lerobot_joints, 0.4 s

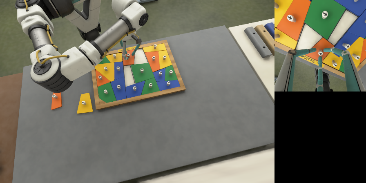R joints 103 12 -85 111 -83 97 32, 358 77 36, -1 -5 -100, -38 -92 5, 30, tips 0 -24 200, 18 10 200, -18 10 199. Torso joints 232. Base. Camera 807 -151 700, -33 19 -92, 58 82 -4
{"j1.pos": 103.1, "j2.pos": 12.2, "j3.pos": -85.1, "j4.pos": 111.1, "j5.pos": -83.1, "j6.pos": 96.6, "j7.pos": 31.7, "grip.pos": 17, "thumb_x.pos": 0.0, "thumb_y.pos": -23.6, "thumb_z.pos": 199.8, "index_x.pos": 17.6, "index_y.pos": 10.3, "index_z.pos": 199.5, "middle_x.pos": -17.8, "middle_y.pos": 10.2, "middle_z.pos": 199.4, "t1.pos": 231.6, "forward.pos": 0.0, "left.pos": 0.0, "turn_left.pos": 0.0}

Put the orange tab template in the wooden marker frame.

{"j1.pos": 104.8, "j2.pos": 19.5, "j3.pos": -82.3, "j4.pos": 114.7, "j5.pos": -79.9, "j6.pos": 99.1, "j7.pos": 30.0, "grip.pos": 17, "thumb_x.pos": 0.0, "thumb_y.pos": -21.9, "thumb_z.pos": 199.6, "index_x.pos": 17.7, "index_y.pos": 10.7, "index_z.pos": 199.5, "middle_x.pos": -17.8, "middle_y.pos": 10.3, "middle_z.pos": 199.4, "t1.pos": 231.6, "forward.pos": 0.1, "left.pos": 0.0, "turn_left.pos": 0.0}
